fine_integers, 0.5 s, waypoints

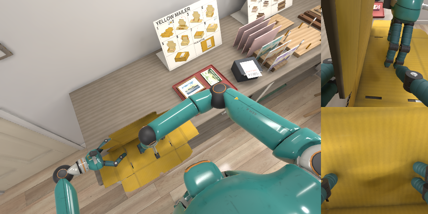R 405 77 820, 16 1 -99, 1 100 2, 100, tips 0 -59 146, 12 59 147, -12 58 147. L 441 218 889, 7 -92 -39, -100 -5 -7, 56, tips 0 37 146, 12 -36 147, -12 -35 146. Base. Camera 158 70 1609, 45 -15 -88, -48 -87 -11
40453,7705,82036,194,29790,215,10041,0,-5915,14608,1152,5859,14689,-1151,5813,14695,44149,21817,88867,15231,-15168,10810,5554,0,3737,14565,1152,-3559,14715,-1151,-3494,14631,0,0,0

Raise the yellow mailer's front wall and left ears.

40367,7453,80983,161,29781,-444,10020,0,-5954,14568,1152,5663,14660,-1152,5810,14691,52216,23868,88060,19697,-9053,7719,4734,0,3137,14465,1152,-3041,14566,-1151,-2957,14615,2,-7,0
